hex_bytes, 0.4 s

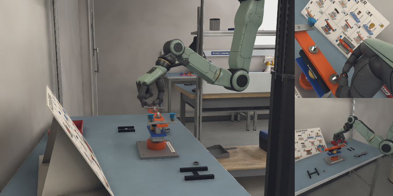R 11 225 1133, -1 100 -2, -85 -2 -52, 4, tips 22 39 128, 24 70 131, 8 54 75, -13 51 67. Base. Camera 389, 0 17 99, 100 1 0

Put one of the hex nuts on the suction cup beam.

88B7D981671F844868FFF800800800800800800800800800800800800800800800
